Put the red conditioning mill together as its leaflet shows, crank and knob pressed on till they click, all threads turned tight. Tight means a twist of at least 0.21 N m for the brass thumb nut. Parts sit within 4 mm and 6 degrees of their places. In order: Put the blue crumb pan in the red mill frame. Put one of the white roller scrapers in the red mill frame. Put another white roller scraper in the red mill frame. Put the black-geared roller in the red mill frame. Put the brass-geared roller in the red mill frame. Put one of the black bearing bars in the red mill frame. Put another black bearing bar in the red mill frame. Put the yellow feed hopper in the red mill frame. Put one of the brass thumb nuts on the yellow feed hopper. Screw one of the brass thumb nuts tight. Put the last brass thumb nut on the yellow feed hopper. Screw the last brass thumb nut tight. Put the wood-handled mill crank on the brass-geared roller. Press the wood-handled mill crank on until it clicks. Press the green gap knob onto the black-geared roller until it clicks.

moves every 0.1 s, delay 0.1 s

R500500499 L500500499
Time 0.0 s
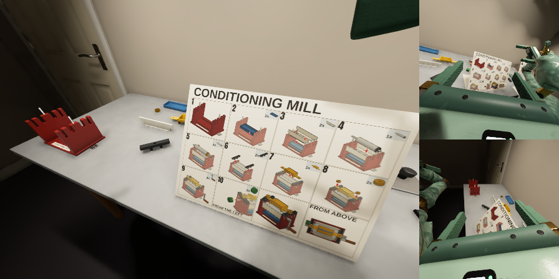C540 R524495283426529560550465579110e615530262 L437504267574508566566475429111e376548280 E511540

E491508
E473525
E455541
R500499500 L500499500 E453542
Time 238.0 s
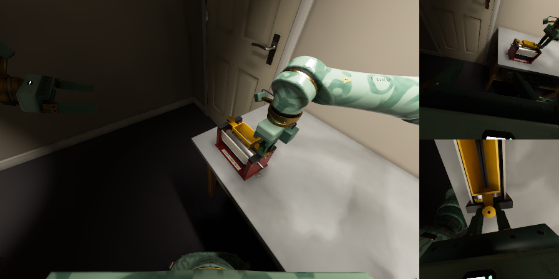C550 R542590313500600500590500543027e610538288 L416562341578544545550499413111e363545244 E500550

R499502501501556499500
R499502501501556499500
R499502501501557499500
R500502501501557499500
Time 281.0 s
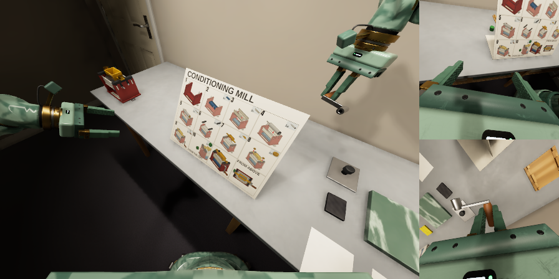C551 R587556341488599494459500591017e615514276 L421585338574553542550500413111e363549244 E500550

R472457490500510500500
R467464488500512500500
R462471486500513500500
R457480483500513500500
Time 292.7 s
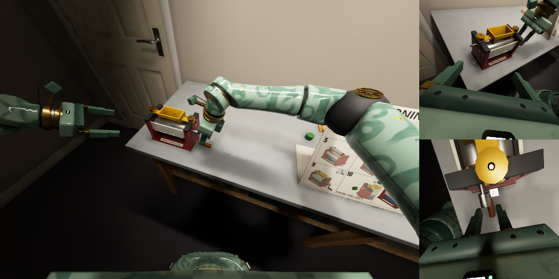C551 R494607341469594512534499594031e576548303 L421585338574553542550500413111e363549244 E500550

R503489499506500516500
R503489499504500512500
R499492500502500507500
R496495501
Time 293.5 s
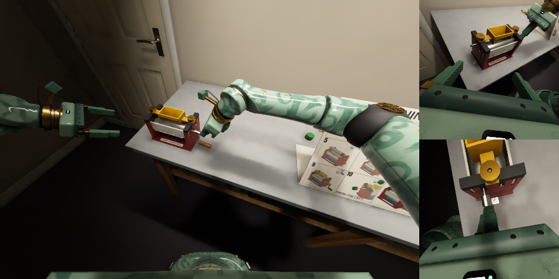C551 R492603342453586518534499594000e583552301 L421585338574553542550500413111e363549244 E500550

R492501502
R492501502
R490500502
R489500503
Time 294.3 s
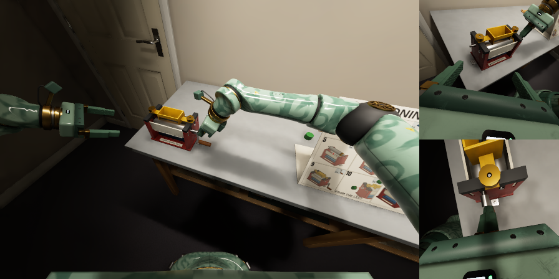C550 R490603342455587517534499594000e580552302 L421585338573553542550500413111e363549245 E500550

R499497499
R501498499
R502499498
R503500498500500501531
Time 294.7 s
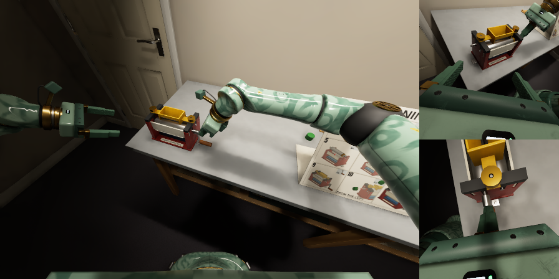C551 R491603342453587518534499594000e583552301 L421585338574553542550500413111e363549244 E500550

R504500498
R504500499
R500500500
R495500501
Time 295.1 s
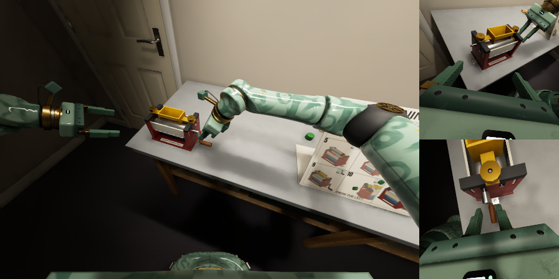C551 R492603341453586518534499594031e584553301 L421585338574553542550500413111e363549244 E500550

R490500503
R488500504
R489499503
R492499502
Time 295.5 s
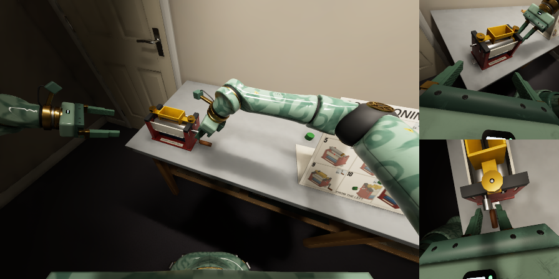C551 R488603343453587517534499594031e579553302 L421585338574553542550500413111e363549244 E500550

R496499501
hold
hold
R500499499500500500469
hold
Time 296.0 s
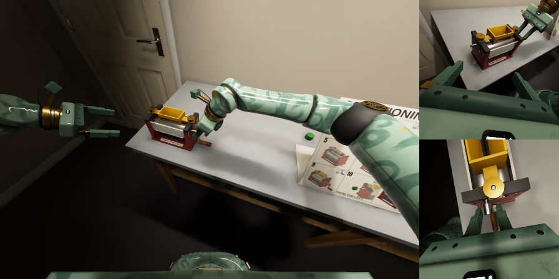C551 R487603343453586518534499594031e578553302 L421585338574553542550500413111e363549244 E500550

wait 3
R501500499
R502499499
R503499499
R503499499
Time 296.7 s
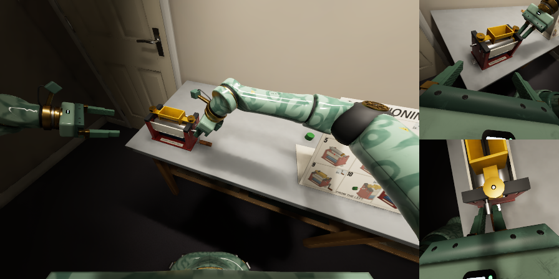C551 R487603343453586518534499594017e579553302 L421585338574553542550500413111e363549244 E500550

R503499499
hold
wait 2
R501499499
R499500500500500500515
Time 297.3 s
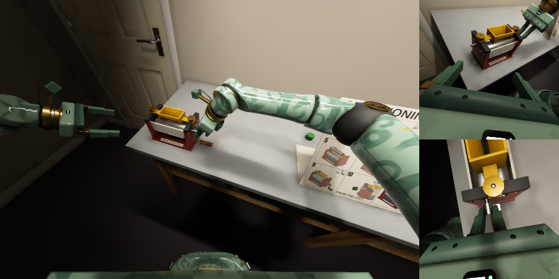C551 R488603343453586518534499594017e579553302 L421585338574553542550500413111e363549244 E500550

hold
hold
hold
R501498499 L501499500500500500460
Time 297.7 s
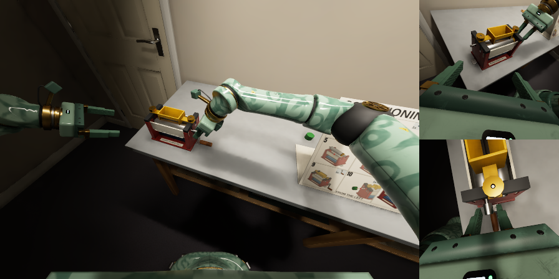C551 R487603343453586517534499594032e578553302 L421585338574553542550500413111e363549244 E500550

R506496497 L507498503500501500460
R512492495 L514496508500502500462
R522483494501500501500 L527493515500504501500
R530474493501501502500 L539491522500506501500
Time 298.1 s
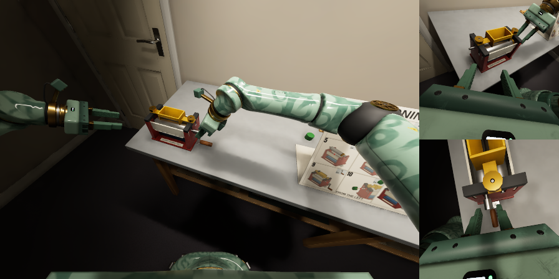C551 R492599342452586518534499594032e584551301 L427584341575553539547500412055e365552250 E500550

R535462494502502505500 L549489528499507501500
R538452497503502508500 L554488531499508502500
R540447498504502509500 L556489532500509502500
R542447499504502510500 L555491532500508502500
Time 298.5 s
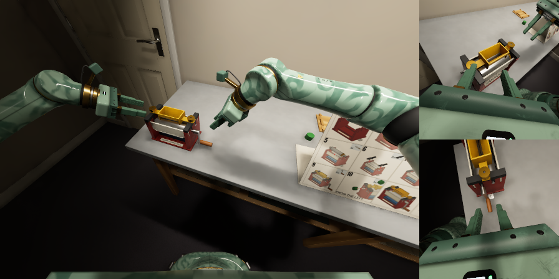C551 R508581340445580524537498593032e602545293 L449579354578556529535500407055e377557271 E500550

R545450499504502510500 L551493529500507501500
R548454499504503511500 L546494526500507501500
R551458498505503511500 L533495519500505501500
R554462498505503512500 L520497512
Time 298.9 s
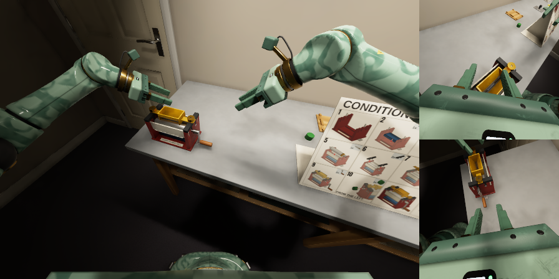C551 R528561339435569532541497591032e619542279 L468577365579557521526499403055e393556288 E500550

R556465498505503512500 L508498505501500500500
R559468498505503512500 L502500501501500500500
R561470498505503513500
R561471499505503513500
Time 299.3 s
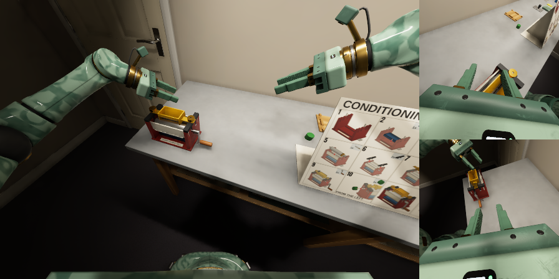C551 R552548339426554539546498589032e631543260 L470577366579557521525500403055e395556290 E500550

R558472499505503512500
R552475499505503510500
R538481499504502508500
R524488499502501505500
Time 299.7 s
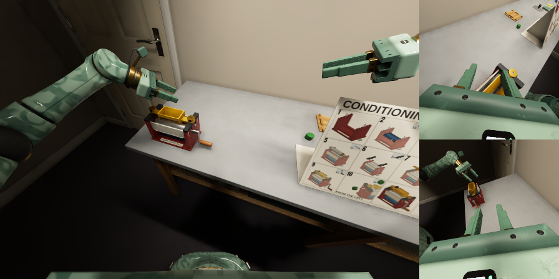C550 R573538338420539546550499587032e636541248 L470577366579557521525500403055e395556290 E500550

R511495500
R503498500500500501500
hold
hold
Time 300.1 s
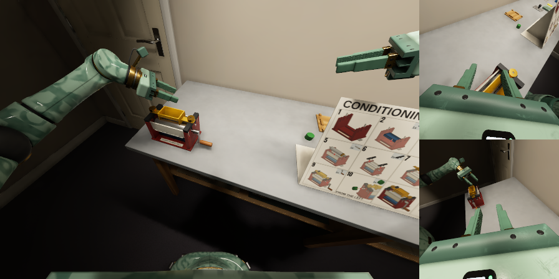C551 R576536338419537546550500587032e636541247 L470577366579557521525500403055e395556290 E500550

hold
B501499494
B503497482
B506494469
L502499500 B508492458
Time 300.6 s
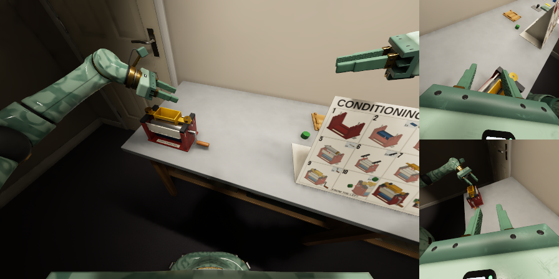C550 R576536338420537546550500587032e636541247 L470577366579557521525500403055e395556290 E500550

B510490447
B511488437
B513486430
B514485425
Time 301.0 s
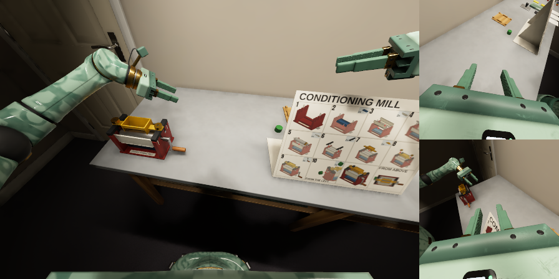C550 R576536338420537546550500587032e636541247 L470577366579557521525500403055e395556290 E500550

B514485422
B514485421
B514484422
B513485427
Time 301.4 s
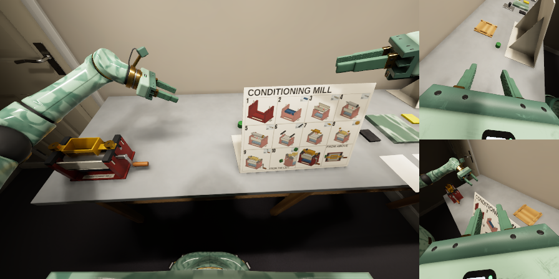C551 R576536338420537546550500587032e636541247 L470577366579557521525500403055e395556290 E500550

B512487432
B511489440
L499499499500500500500 B509490450
B507492462
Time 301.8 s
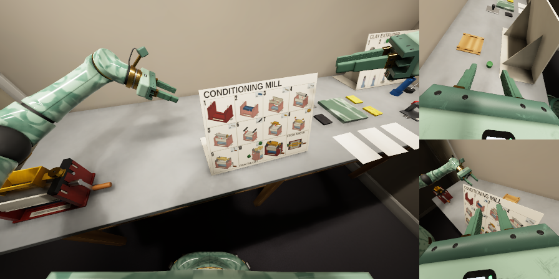C551 R576536338420537546550500587032e636541247 L470577366579557521525500403055e395556290 E500550

B505495474
L498499499 B503498487
hold
R499499499
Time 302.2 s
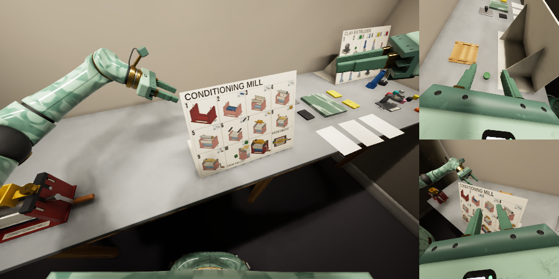C551 R576536338420537546550500587032e636541247 L470577366579557521525500403055e395556290 E500550

hold
hold
hold
hold
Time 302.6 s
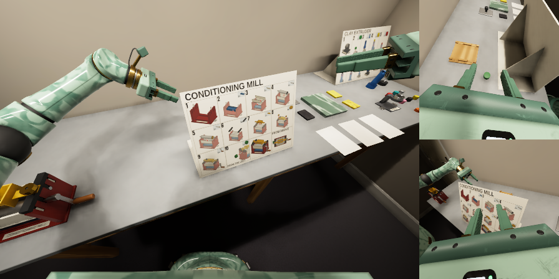C551 R576536338420537546550500587032e636541247 L470577366579557521525500403055e395556290 E500550

L501504499
L502511499
L505522499
L506530500
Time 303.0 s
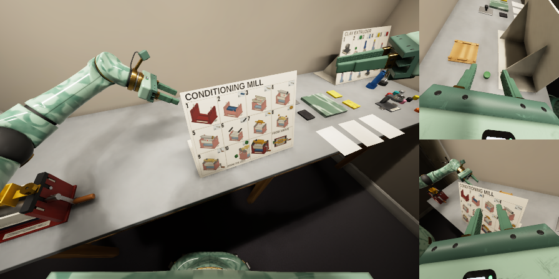C551 R576536338420537546550500587032e636541247 L471581366579557521525500403055e395558290 E500550

L508538500
L508541500
L508540499
L507535499
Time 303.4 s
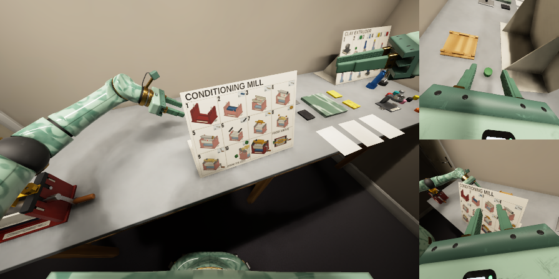C551 R576536338420537546550500587032e636541247 L474598366580557520525500403055e399566289 E500550

L505525499
L503516499500501501500
hold
L501502499500500500500
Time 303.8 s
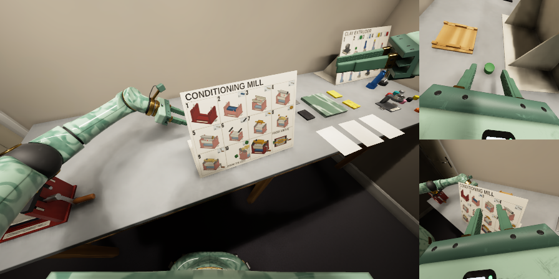C551 R576536338420537546550500587032e636541247 L476606366579557520524500403055e402570289 E500550

hold
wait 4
L500499500
hold
hold
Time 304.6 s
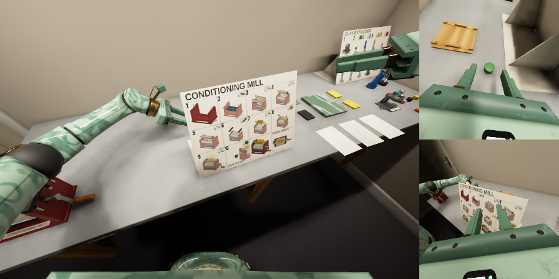C551 R576536338420537546550500587032e636541247 L476606366579557520524500403055e402570289 E500550

hold
L504502500500501500500
L508506500500502500500
L513511500500503500500
L516514500500503501500
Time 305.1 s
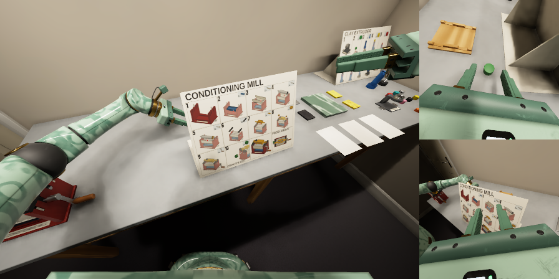C551 R576536338420537546550500587032e636541247 L479608366580557518522500402055e405571291 E500550

L515515500500502501500
L511515501
L508515501
L507514501
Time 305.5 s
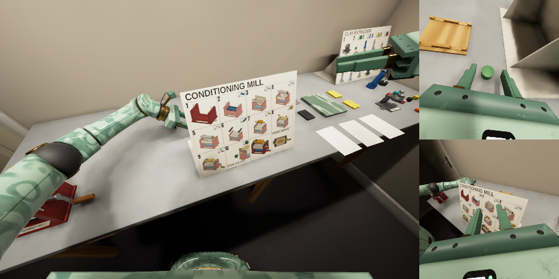C551 R576536338420537546550500587032e636541247 L484615367580558516520500402055e410573292 E500550

L507513501
L506511501
L504508500
L502504500
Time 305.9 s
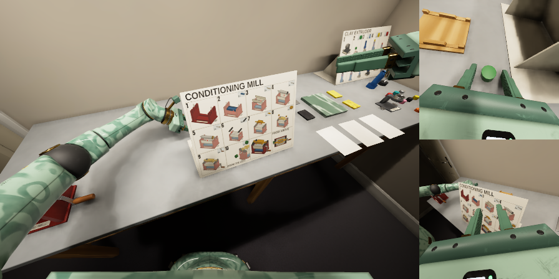C551 R576536338420537546550500587032e636541247 L487620367580558516520500402055e414575293 E500550

L501501500
L500500500
hold
L500499499500500500460
L500499499500500500460
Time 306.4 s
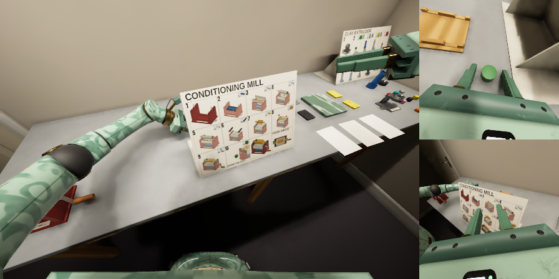C551 R576536338420537546550500587032e636541247 L487620367580558516520500402054e414576293 E500550

L500500500500500500460
hold
hold
hold
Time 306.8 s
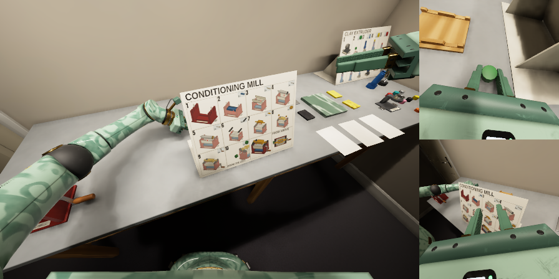C550 R576536338420537546550500587032e636541247 L487620367580558516520500402031e415575293 E500550

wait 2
L500495500
L500488500
L501477502
L502468505
L504460515
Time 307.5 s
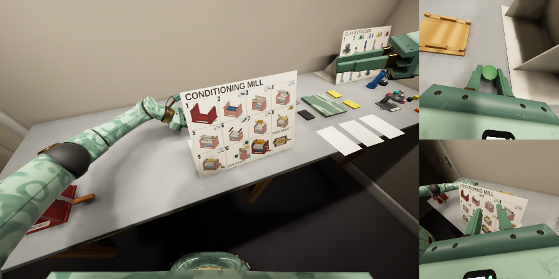C551 R576536338420537546550500587032e636541247 L488614368580558516520500402031e413572294 E500550

L508456524
L509454526
L507453520
L502452505501500500500
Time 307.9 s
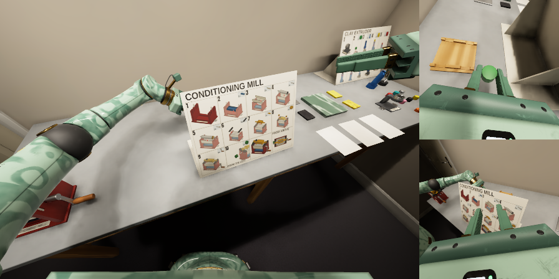C551 R576536338420537546550500587032e636541246 L490596377580558516520500402031e421560301 E500550

L497452491
L493456479500500499500
L492461472
L494471476
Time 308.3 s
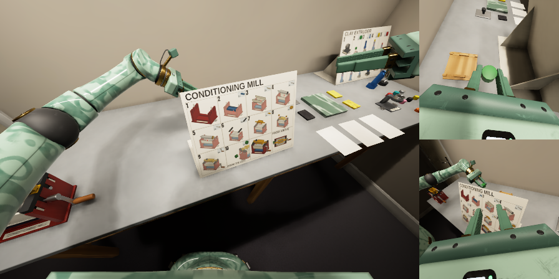C551 R576536338419537546550500587032e636541247 L489577373580558517521500402031e410553299 E500550

L496481484
L498492492
hold
hold
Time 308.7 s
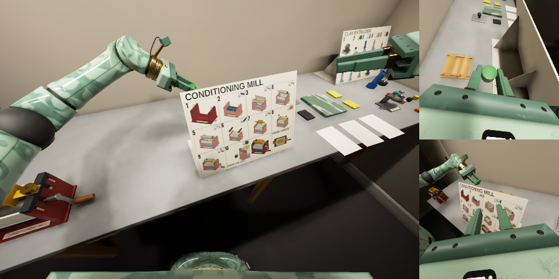C551 R576536338420537546550500587032e636541247 L487570367580558516520500402031e405552297 E500550

hold
hold
B499503506
B496509517
B493515530
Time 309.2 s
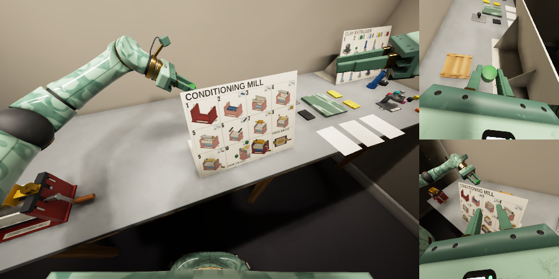C551 R576537338419537546550500587032e634541247 L487571367580558516520500402031e403552296 E500550

B490520542
B487526553
B485530562
B483533570
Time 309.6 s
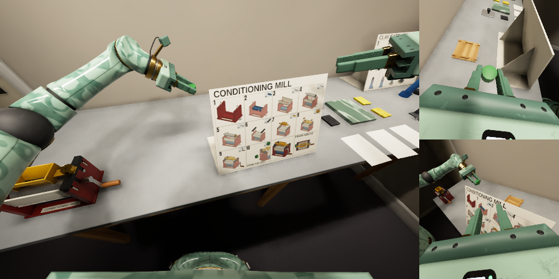C551 R576537338419537546550500587032e633541249 L487571367580558516520500402031e401552294 E500550

B481536576
B481538579
B481538579
B481538577
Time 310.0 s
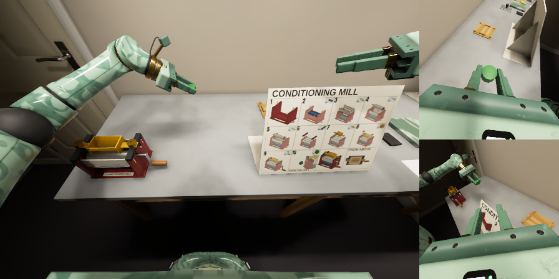C551 R576536338419537546550500587032e633541250 L487571367580558516520500402031e401552294 E500550

B481536574
B483533568
B485529561
B488525551
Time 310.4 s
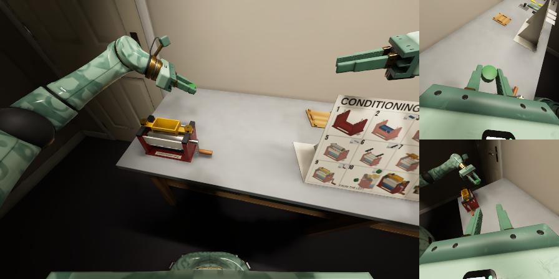C550 R576536338420537546550500587032e634541249 L487570367580558516520500402031e403552295 E500550

B491519539
B494513527
B497507515
hold
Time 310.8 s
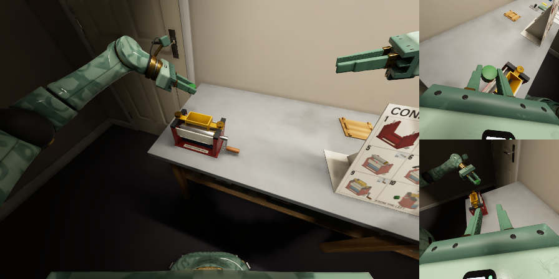C550 R576536338420537546550500587032e636541247 L487571367580558516520500402031e406552297 E500550

hold
hold
hold
hold
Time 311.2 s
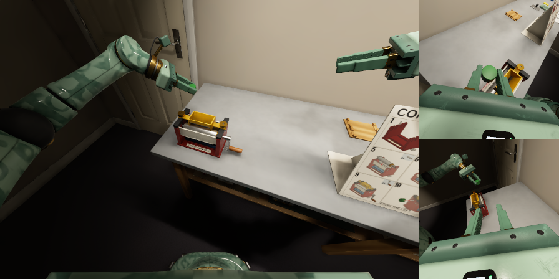C551 R576536338420537546550500587032e636541247 L487571367580558516520500402031e406552297 E500550

hold
hold
L498499499498498499500
L496499499495496498500
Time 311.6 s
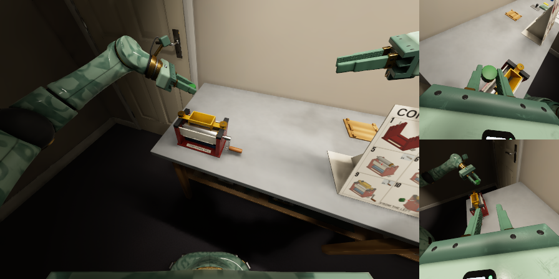C551 R576536338420537546550500587032e636541247 L487571367580558516520500402031e405552297 E500550

L493500498490492497500
L490500498486488495500
L487500498483485494500
L485499497481484493500
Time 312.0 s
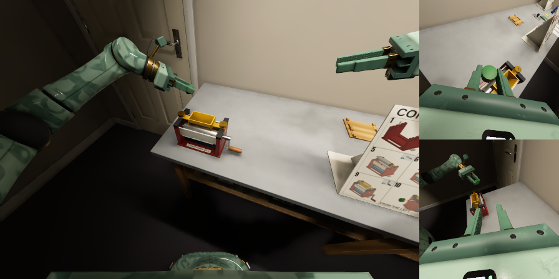C551 R576536338420537546550500587032e636541247 L484571367581556518533482407031e402553295 E500550

L485500497480484493500
L485500497480484493500
L485500498480484493500
L485500498480484493500
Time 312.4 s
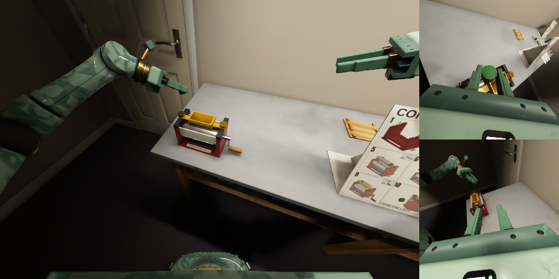C551 R576536338420537546550500587032e636541247 L478571366581554521550454427031e397555292 E500550

L485500498480483493500
L485500497480483493500
L485501497480484493500
L485502498480484493500
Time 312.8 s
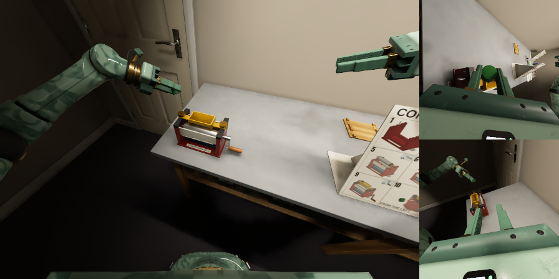C551 R576536338420537546550500587032e636541247 L471571365581553525559431458031e392555288 E500550

L486504498480483493500
L486505497480483493500
L486507497480484493500
L486509498480484493500
